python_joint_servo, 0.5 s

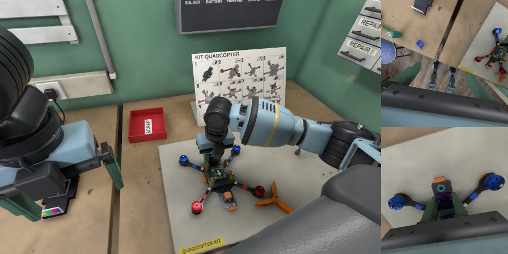R joints 75 47 -64 101 66 -93 58, 485 -270 848, 0 0 -100, -19 -98 0, 35. L joints 109 22 -65 119 -80 112 -82, 360 68 1097, 0 0 -100, 0 -100 0, 110. Torso joints 451. Base. Head -25 43. Camera 162 -35 1370, 66 -31 -68, -42 -91 0
right.servo_j([1.313, 0.822, -1.109, 1.757, 1.159, -1.619, 1.013])
right.gripper.move(0.035)
left.servo_j([1.899, 0.388, -1.141, 2.069, -1.404, 1.951, -1.437])
left.gripper.move(0.110)
torso.move(0.451)
base.move(0.000, 0.000, 0.000)
head.move(-0.435, 0.752)

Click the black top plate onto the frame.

right.servo_j([1.316, 0.823, -1.107, 1.761, 1.162, -1.624, 1.015])
right.gripper.move(0.045)
